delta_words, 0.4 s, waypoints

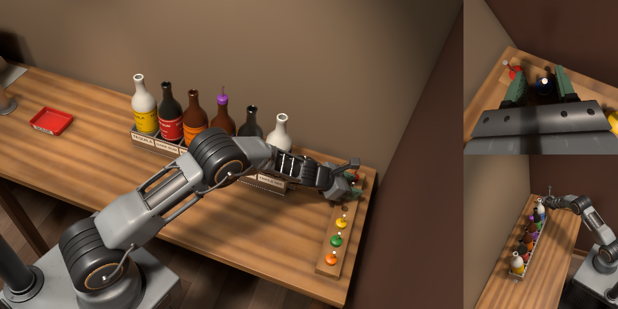R 351 965 718, 84 52 16, 18 0 -98, 45. Camera 1844, 0 76 66, 100 -1 0

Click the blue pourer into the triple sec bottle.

R right 3 down 6 away 1 tipaway 0 close 29
